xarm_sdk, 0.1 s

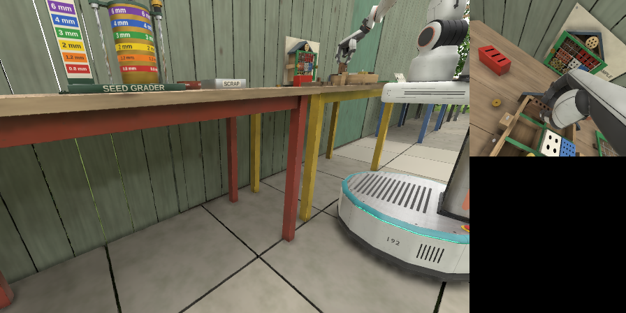R 538 -306 950, 2 6 -100, 100 -8 2, 13, tips 21 50 176, 33 84 178, 8 84 177, -14 61 80, -31 59 72. Base. Camera -35 1263 807, 69 -64 -33, -68 -73 -2
arm.set_servo_cartesian([538.2, -305.9, 949.7, 178.9, -3.3, 85.7])
arm.set_gripper_position(81)
arm.move_thumb(21.4, 49.9, 176.0)
arm.move_index(33.3, 84.2, 177.6)
arm.move_middle(8.2, 84.4, 177.5)
arm.move_ring(-14.1, 61.4, 79.5)
arm.move_little(-31.2, 59.2, 71.9)
base.move(0.0, 0.0, 0.0)

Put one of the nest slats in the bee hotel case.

arm.set_servo_cartesian([537.9, -306.2, 941.3, 178.9, -3.3, 85.7])
arm.set_gripper_position(1)
arm.move_thumb(24.3, 77.2, 165.9)
arm.move_index(30.9, 69.3, 171.9)
arm.move_middle(7.6, 70.6, 171.5)
arm.move_ring(-14.3, 61.8, 79.4)
arm.move_little(-30.6, 59.2, 71.8)
